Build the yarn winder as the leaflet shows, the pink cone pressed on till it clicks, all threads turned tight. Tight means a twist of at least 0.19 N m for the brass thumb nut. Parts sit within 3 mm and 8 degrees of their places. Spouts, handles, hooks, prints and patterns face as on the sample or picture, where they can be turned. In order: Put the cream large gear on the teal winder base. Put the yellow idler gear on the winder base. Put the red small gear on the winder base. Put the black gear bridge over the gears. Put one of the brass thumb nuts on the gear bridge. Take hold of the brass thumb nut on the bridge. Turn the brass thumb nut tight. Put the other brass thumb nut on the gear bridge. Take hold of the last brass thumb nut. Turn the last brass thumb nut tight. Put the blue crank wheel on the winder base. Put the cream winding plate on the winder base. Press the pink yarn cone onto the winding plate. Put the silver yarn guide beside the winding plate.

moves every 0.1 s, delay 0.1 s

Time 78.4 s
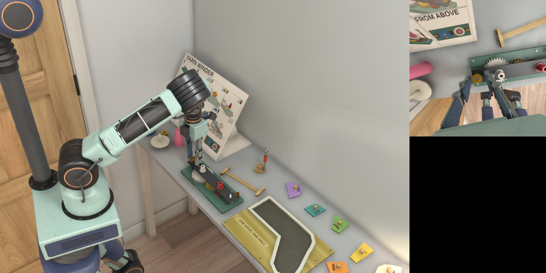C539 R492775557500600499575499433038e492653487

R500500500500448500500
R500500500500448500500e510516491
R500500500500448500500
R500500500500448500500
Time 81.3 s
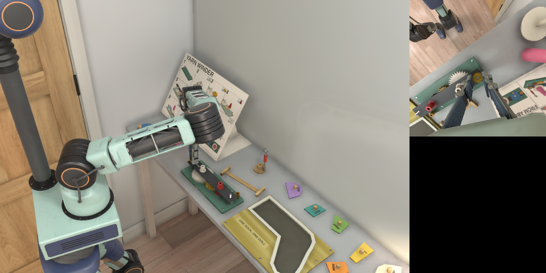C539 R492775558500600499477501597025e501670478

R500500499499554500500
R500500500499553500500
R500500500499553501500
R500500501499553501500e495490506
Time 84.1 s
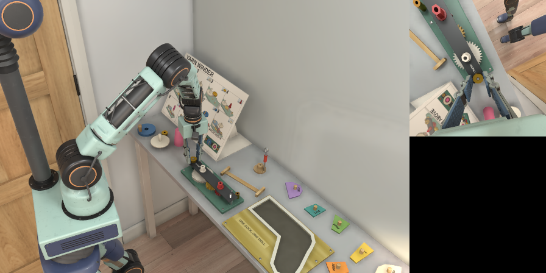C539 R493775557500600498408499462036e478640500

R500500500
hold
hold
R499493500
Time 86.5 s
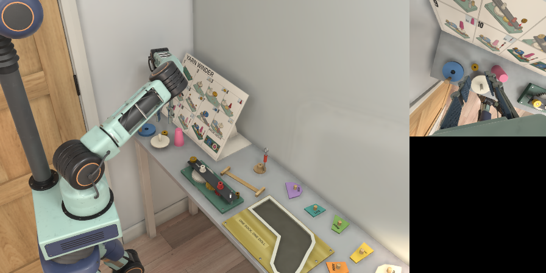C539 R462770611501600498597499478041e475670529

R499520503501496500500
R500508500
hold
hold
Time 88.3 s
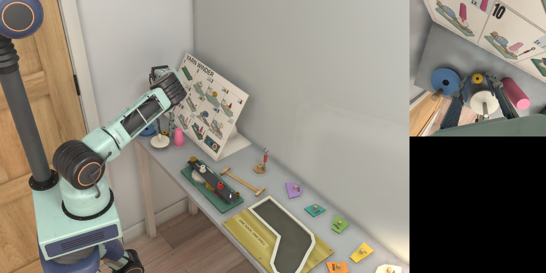C539 R461788613501600499598499482041e474682534

hold
hold
hold
hold
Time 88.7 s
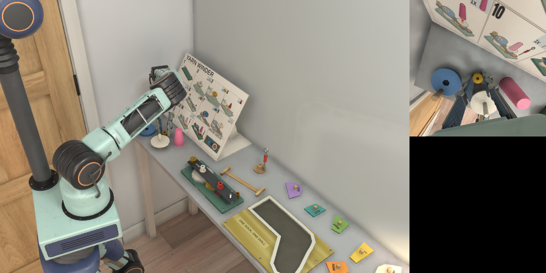C539 R461788613501600499598499481026e474682535

hold
R500492500
R500482500
R502466498500498500500
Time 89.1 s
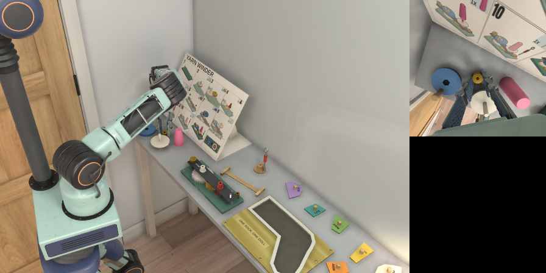C539 R461787613501600499598499481026e474681534

R504455493500495500500
R512453480500486500500
R521462466499475500500
R529477456499467501500
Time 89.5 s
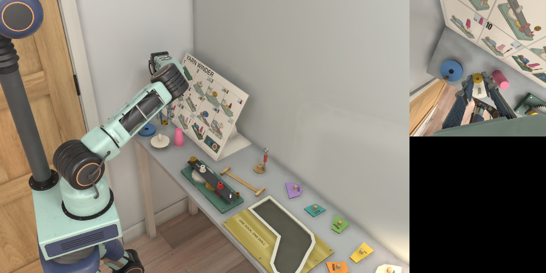C539 R464769609502600499600498492026e477670528

R533492450499463501500e533492452
R535500448500460500500
R535502446499459500500
R534502447499460500500
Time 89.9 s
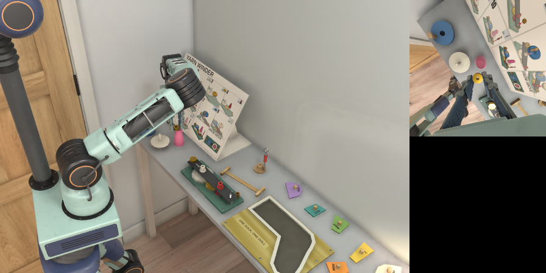C539 R477763588501600500589499545026e490663506

R534502447499460500500
R534501447499460500500
R533501448499460500500e512506446
R534502448499460500500e509508446
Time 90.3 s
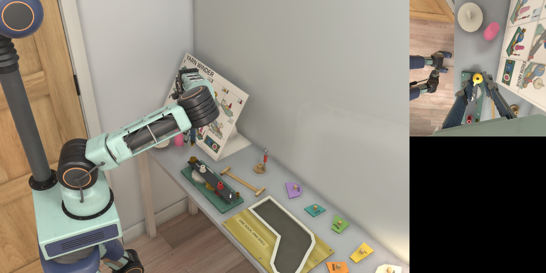C539 R491763564500600500547500588026e498663482

R534502448499460500500e505508447
R534501448499460500500e501507448
R534501447499460500500e498508449
R533501448500460499500e495509452
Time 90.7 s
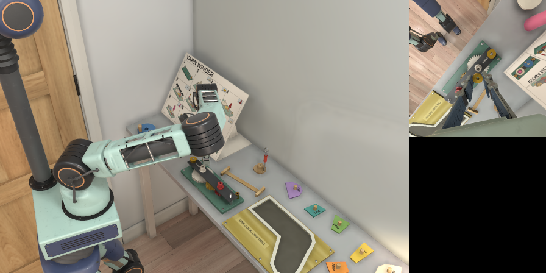C539 R505764541499600500487500599026e500666457

R534503448500460499500e492510454
R532507452499463499500e492512461
R526511460499468500500
R517514473499479500500
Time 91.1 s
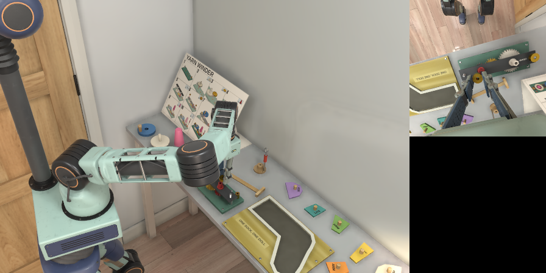C539 R519766519499600501435499576026e497671437

R508514488499490499500
R502509497
hold
hold
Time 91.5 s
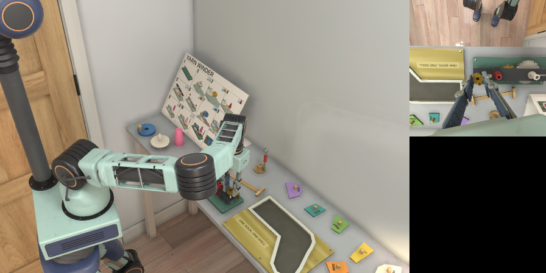C539 R524771511500600500420500561026e496675432

hold
R501503502
R501506502
R501507502
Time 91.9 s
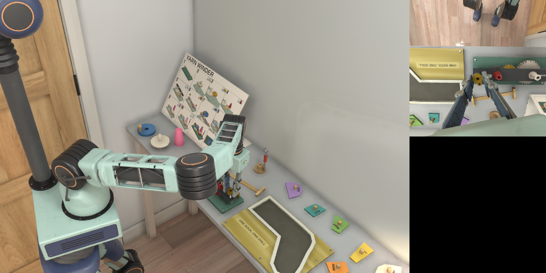C539 R524772511500600499420500561026e497675432

R501506501501500500500
R500504500
hold
R500500500
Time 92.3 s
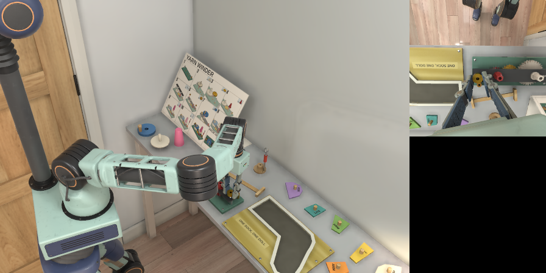C539 R524774512500600500420500561026e497677433

hold
R500500500
R500502500
R500504500500502500500
R500503500500510500500
R500501501500521500500e501501502
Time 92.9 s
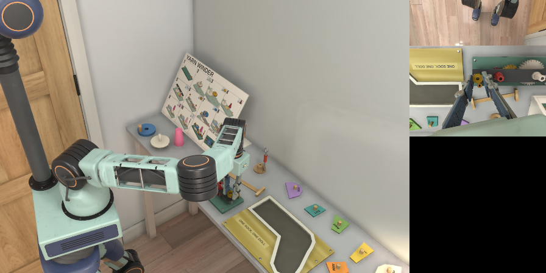C539 R524775511500600500422500563026e497677433

R500501501500535501500
R500501501500545501500
R500501501500550500500
R500501501500552500500e499493503
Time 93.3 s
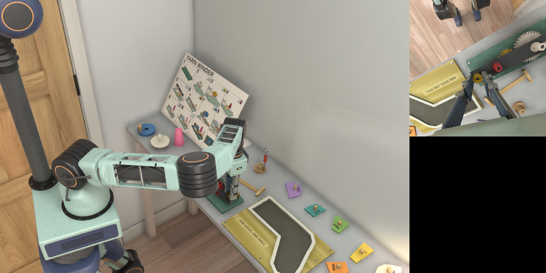C539 R524775511500600500469500595025e497675434

R500501501500552501500
R500501501500551501500
R500501501500551500500e500493506
R500501501500551500500
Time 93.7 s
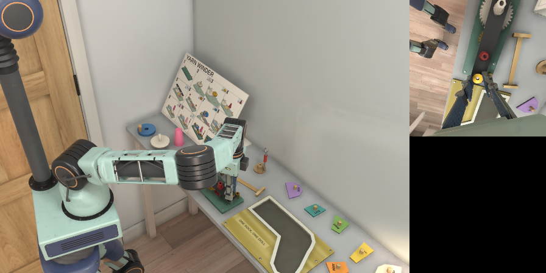C539 R524775511499600499545501589025e496671436

R500501501500551501500
R500501501500551501500
R500501501500551501500e499492506
R500501501500552501500
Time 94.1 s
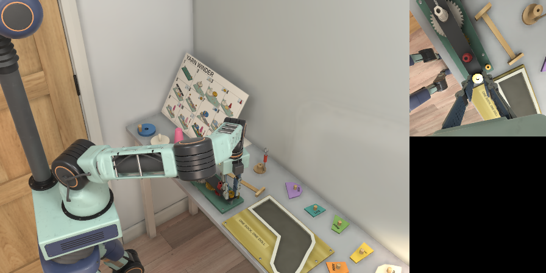C539 R524775511500600499595501532025e496666438

R500501501500552501500
R500501501500551501500e499492507
R500501501500551501500
R500501501501551501500
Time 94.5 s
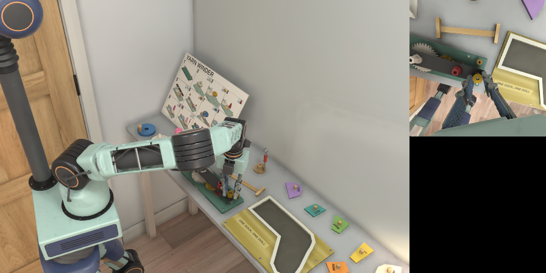C539 R524775511499600499589500455025e495662441

R500501501501552501500
R500501501501552501500e497489509
R500501501501551501500
R500501501500551500500
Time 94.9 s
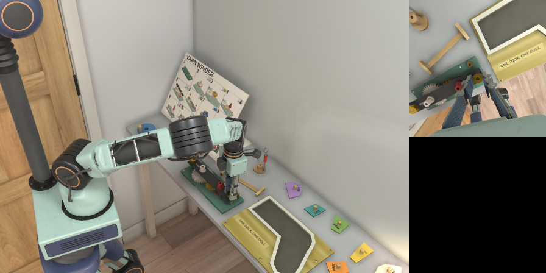C539 R524775511499600499531499405025e493656445

R500501501500551500500e496489510
R500501501500552500500
R500501501500551500500
R500501501500551500500
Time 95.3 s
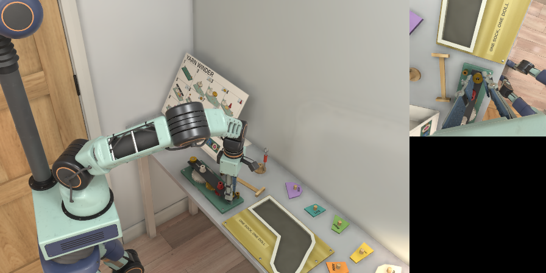C539 R524775511499600499454499411025e492651450

R500501501500551500500
R500501501500549500500
R500501501500539501500e497494510
R500501501500527501512
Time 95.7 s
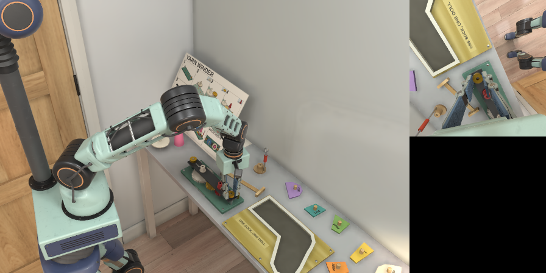C539 R524775510499600499406499466025e489645458

R500501501500515500500
hold
hold
hold
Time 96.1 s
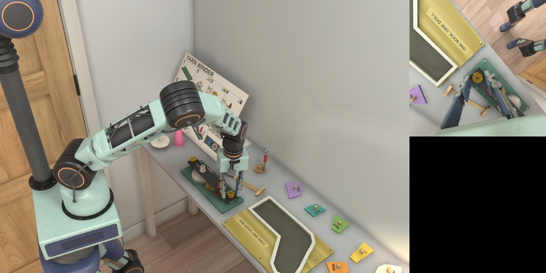C539 R525775511499600499401499484038e488643460

hold
R499500500500489500500
R499500500500477500500
R500500499500464500500
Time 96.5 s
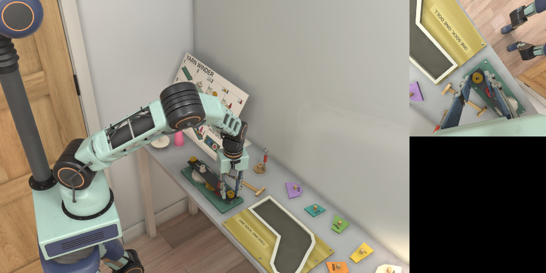C539 R524775511499600499404499473038e488644459

R501499500500454500500
R501500500500449500500e507514482
R500500500500448500500
R500500500500448500500
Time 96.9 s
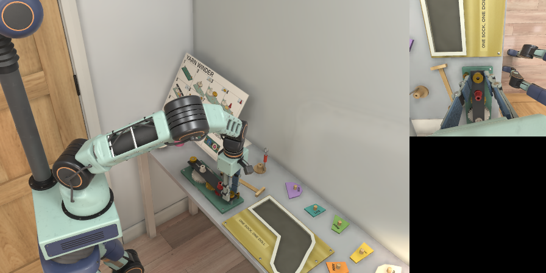C539 R524775511499600499444499417038e491648453

R500500500501449500500
R500500500501449500500
R500500499500448499500e504514486
R500500500500448499500
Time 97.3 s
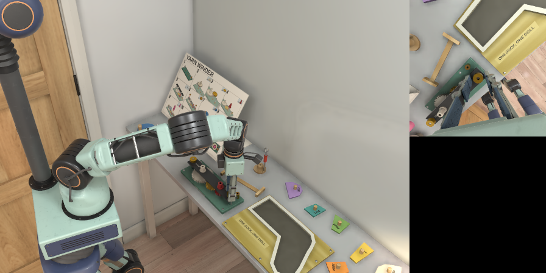C539 R524775511499600499520500402038e493654447

R500500500501448500500
R500500500500449500500
R500500500500448500500
R500500500500448500500e503514490
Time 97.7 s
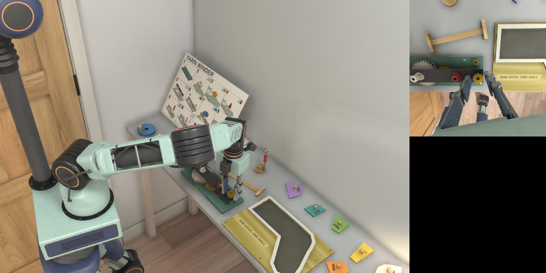C539 R524775511499600499584500446038e494660442

R500500500501448500500
R500500500501449500500
R500500500500448499500
R500500500500448499500e502511493
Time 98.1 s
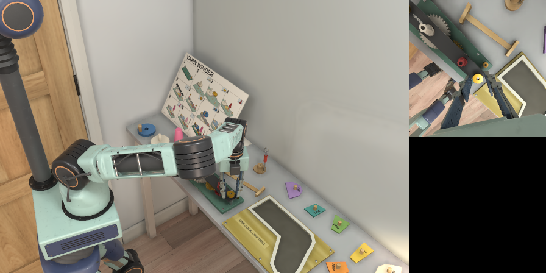C539 R524775511499600500597501522038e496665438

R500501500500448500500
R500500500500448500500
R500500500500448500500e502511496
R500500500500448500500
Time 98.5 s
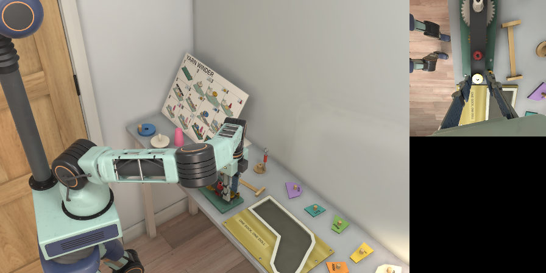C539 R524775511499600500553501585038e496670436

R500500500500448500500
R500500500500447500500e501510495
R500500500500448500500
R500500499500448499500
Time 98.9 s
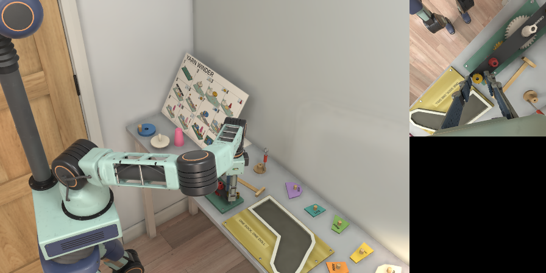C539 R524775511499600500476500597038e497674434

R500500500501450499500e501509497
R500500501500459500500
R500500500500471500500
R500500500500485500500
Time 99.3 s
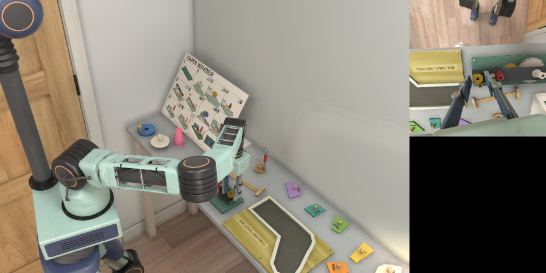C539 R524775512499600500421500561038e497678433

R500500500500495500500
hold
R500500500500500500480
hold
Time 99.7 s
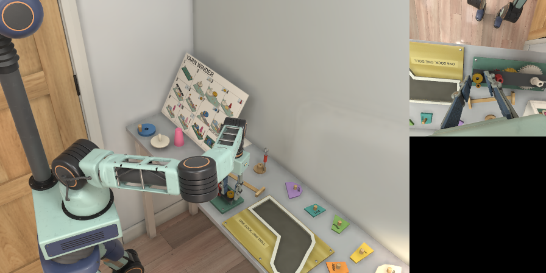C539 R524775512499600500416499554037e497678433

hold
hold
hold
hold
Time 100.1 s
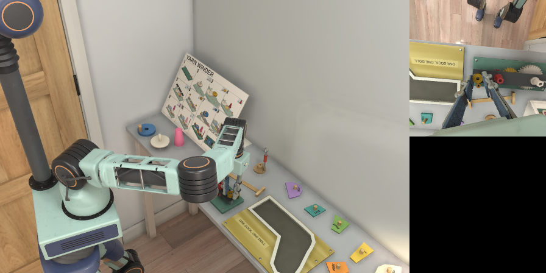C539 R524775511499600500416499554026e497678432

hold
hold
R500500500500512500500
R500500500500525500500e500498501
R500500500500537500500
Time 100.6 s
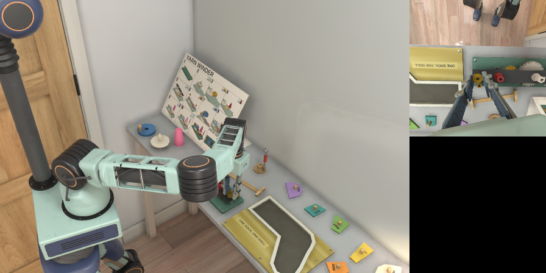C539 R524775511499600500423499564026e497677433

R500500500500547500500
R500500500500553501500e499493503
R499500500500553501500
R499500500500554500500e499493503
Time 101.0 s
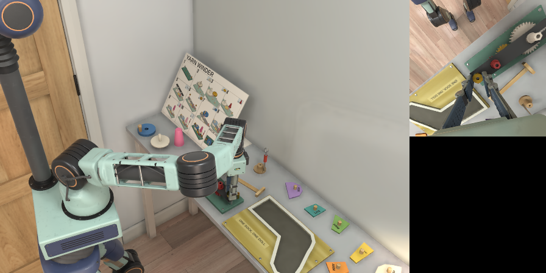C539 R524775511499600500484500599026e497675434

R499500501500554500500
R499500501500554501500
R499500501500553501500e499491506
R499500501500554501500
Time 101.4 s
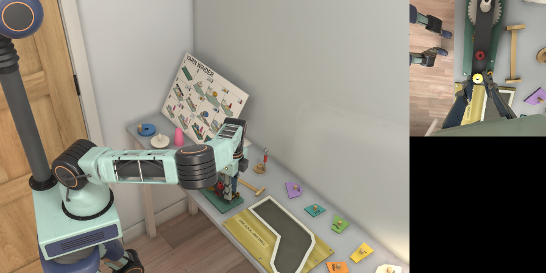C539 R524775511500600500562500579026e496670435

R499500501500553501500
R499500501500553501500e499491506
R499500501500552501500
R500500501500554501500
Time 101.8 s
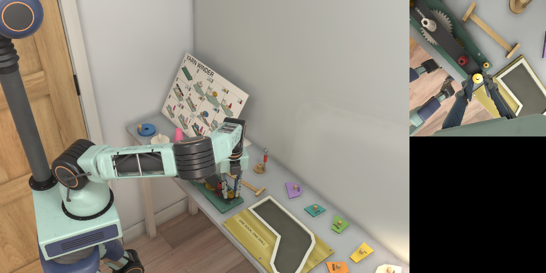C539 R524775511500600500600500510026e496666438

R500500501500554501500e498490507
R500500501500554501500
R500500501501553501500
R499500501501554501500
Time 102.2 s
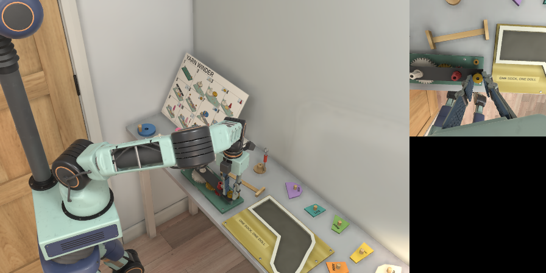C539 R524775511500600499575500434026e495660442

R500500501501553501500e497490508
R499500501501553501500
R499500501501554500500
R499501501501553500500e496488510
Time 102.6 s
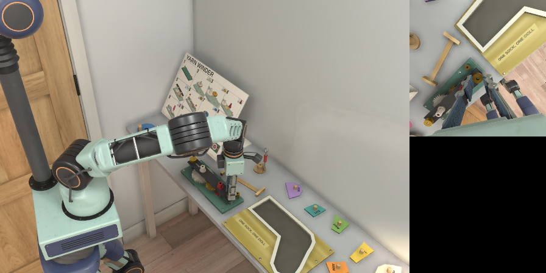C539 R524775511499600499503499400026e493655447

R499501501501554500500
R499501501500553500500
R499501501500553500500
R499501500500552500500
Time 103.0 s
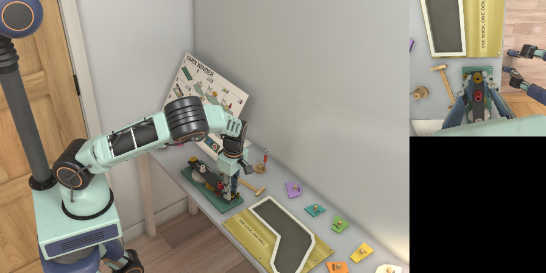C539 R524775510499600499429499430026e491649453

R499501500500551500500e494490513
R499501500500542500500
R499501501500530500512
R499501501500516500500
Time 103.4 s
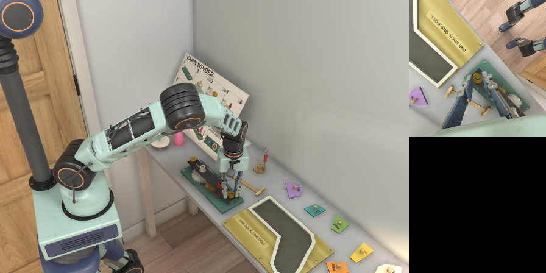C539 R525775510499600499400499491026e488644459

hold
hold
hold
hold
R500500499500489500500
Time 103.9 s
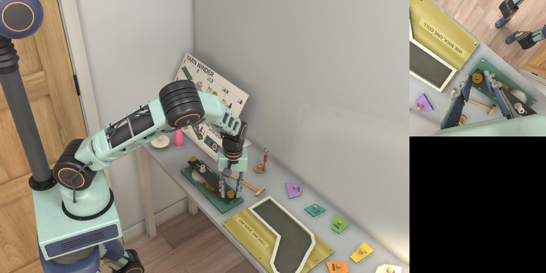C539 R524775511499600499400499500038e488643460

R500500499500476500500
R500500500500462500500
R500500501500452500500
R501500500500447500500
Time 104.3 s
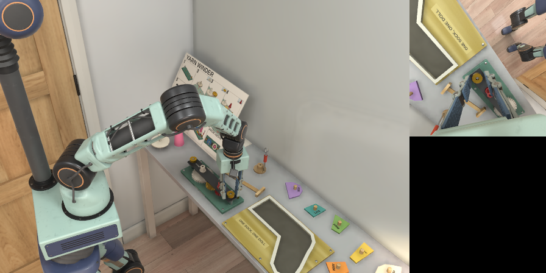C539 R524775511499600499406499467038e489645457

R500500500501446500500e507515481
R500500500501447500500
R500500499500446500500
R500500500500447499500
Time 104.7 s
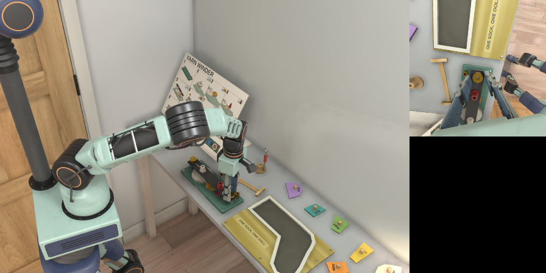C539 R524775511499600500460499408038e492651450

R500500500501446499500e505515486
R500500500500446500500
R500501500500446500500
R500501500500446500500
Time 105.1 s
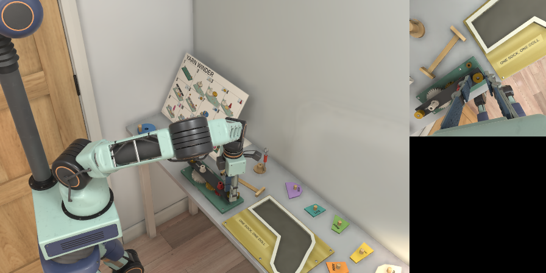C539 R524775511499600499539500408038e494657444

R500500500500447500500e503515489
R501500500501447500500
R501500500501446500500
R500500500500447499500
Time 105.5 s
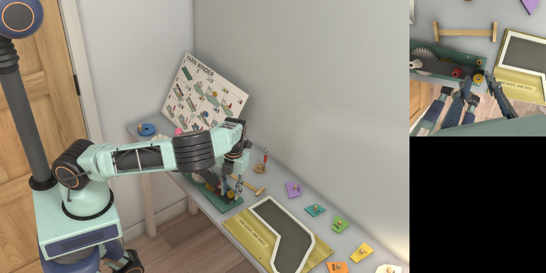C539 R524775511499600500594501466038e495663440

R500501500500446499500e503513493
R500500500500446500500
R500500500500446500500
R500500501500446500500
